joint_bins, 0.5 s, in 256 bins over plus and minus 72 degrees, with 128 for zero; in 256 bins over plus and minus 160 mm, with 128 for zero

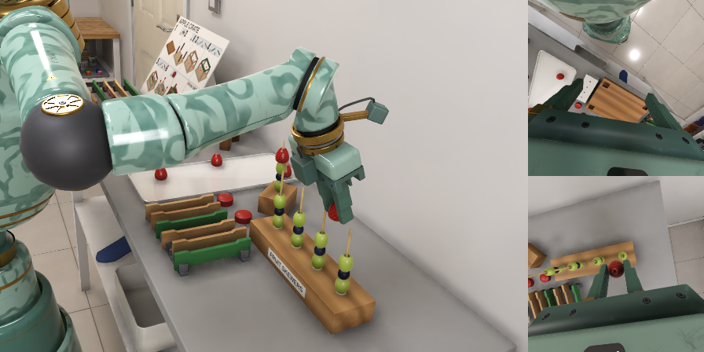R joints 117 118 -103 109 104 -91 -142, 293 -634 191, 35 -14 -92, -34 -94 1, 27. L joints 123 41 -92 144 146 -100 131, 255 138 282, 0 0 -100, 0 100 0, 110. Torso joints 367. Base. Camera -282 -969 548, 69 58 -43, 67 -74 8

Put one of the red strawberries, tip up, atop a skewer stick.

129 124 125 119 127 133 122 56 128 128 128 128 128 128 128 255 128 128 128 128
